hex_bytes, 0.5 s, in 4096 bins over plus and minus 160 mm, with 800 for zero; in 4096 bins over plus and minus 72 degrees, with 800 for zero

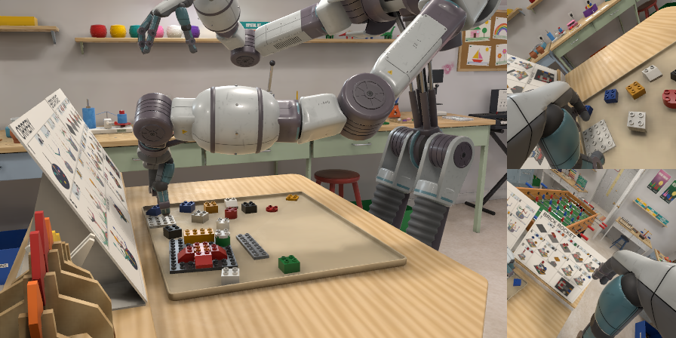R -248 -38 1479, 0 100 0, -90 0 -43, 119, tips 21 -14 152, 30 130 154, 6 130 155. L -220 339 1113, 0 100 0, 30 0 -95, 40, tips 22 -17 146, 22 -100 147, 8 -54 93. Camera 390, 0 22 98, 100 1 0

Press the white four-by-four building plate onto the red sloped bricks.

7FF8008008008008010008008008008008008008008008008087FF8028027FC808A94800800800800800800800800800
